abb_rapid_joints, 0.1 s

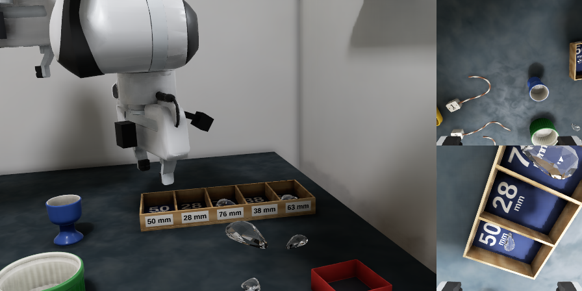R joints 33 31 -8 103 6 46 80, 650 -79 84, 0 0 -100, -84 -54 0, 80. L joints 19 14 5 104 -1 63 24, 633 120 250, 0 0 -100, 0 -100 0, 80. Camera 3 -205 267, 97 3 -22, 2 -100 -4
T_ROB_R: MoveAbsJ [32.6,31.3,-7.9,103.3,5.6,45.8,79.6], vmax, fine, tool0;
T_ROB_R: g_MoveTo 80.0;
T_ROB_L: MoveAbsJ [18.6,13.7,4.5,103.8,-1.2,62.5,23.6], vmax, fine, tool0;
T_ROB_L: g_MoveTo 80.0;

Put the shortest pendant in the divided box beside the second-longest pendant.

T_ROB_R: MoveAbsJ [32.6,32.7,-7.8,103.4,5.9,44.3,79.9], vmax, fine, tool0;
T_ROB_R: g_MoveTo 42.8;
